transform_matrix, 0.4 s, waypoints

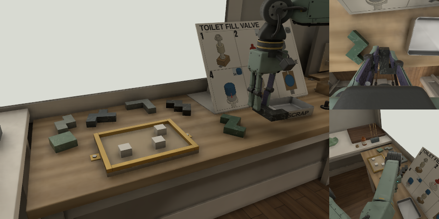R 620 -18 69, 0 0 -100, -4 -100 0, 26. Base. Camera 94 480 344, 85 -33 -41, -36 -93 0
matrix: 0.999 -0.035 0.004 0.620 -0.035 -0.999 -0.001 -0.018 0.004 0.001 -1.000 0.069; gripper: 0.026
base: 0.000 0.000 0.000

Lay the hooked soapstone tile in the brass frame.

matrix: 0.829 -0.559 -0.004 0.621 -0.559 -0.829 0.001 0.024 -0.004 0.002 -1.000 0.097; gripper: 0.015
